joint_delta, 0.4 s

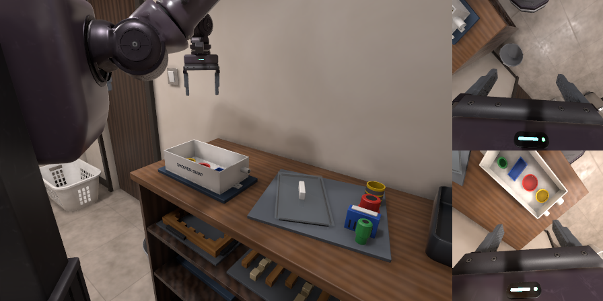R joints -14 131 18 111 -72 36 129, 425 -364 292, 0 0 -100, 1 100 0, 90. L joints 127 8 -115 81 -78 39 159, 512 23 303, 0 0 -100, 0 100 0, 110. Torso joints 790. Base. Camera -477 -309 442, 91 -14 -38, -15 -99 0

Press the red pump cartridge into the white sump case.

R716476227581540464423474 L499501499500501499499500 B500500500
